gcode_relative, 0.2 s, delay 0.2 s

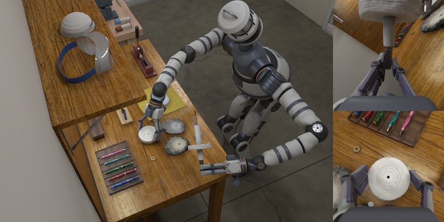R 645 102 830, 47 31 -83, 47 -88 -6, 96. L 506 423 878, 94 -33 -4, -23 -57 -79, 14. Camera 867 1054 2057, -22 -63 -74, -92 39 -6

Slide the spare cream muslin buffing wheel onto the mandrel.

T1 G91 G1 X-21.6 Y13.7 Z33.8 A4.4 B-0.7 C-1.8 S94.0
T2 G91 G1 X0.0 Y0.0 Z0.0 A0.0 B0.0 C0.0 S0.0
